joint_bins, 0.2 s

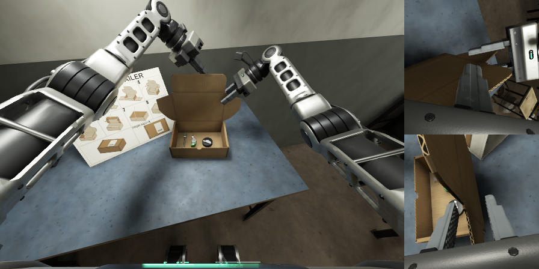R joints 66 13 -31 45 79 -94 -71, 596 -90 200, -4 71 -71, 100 0 -5, 36. L joints 83 2 -43 34 81 -87 3, 625 -7 294, 7 -64 -76, -42 -71 56, 0. Torso joints 447. Base. Head 0 49. Camera 118 0 518, 66 0 -75, 0 -100 0

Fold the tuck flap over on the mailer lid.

127 127 127 128 127 130 128 83 128 128 128 128 128 128 128 0 128 128 128 128 128 128
